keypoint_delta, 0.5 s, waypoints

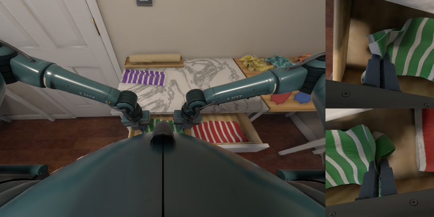R 92 492 235, -10 100 -1, 99 10 3, 5. L -99 492 231, 10 99 0, 99 -10 3, 3. Base. Head 0 54. Camera 1300, 0 81 58, 100 0 0

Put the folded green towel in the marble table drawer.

R501529503504500500495499500 L500529503504499501495500501 B500500500
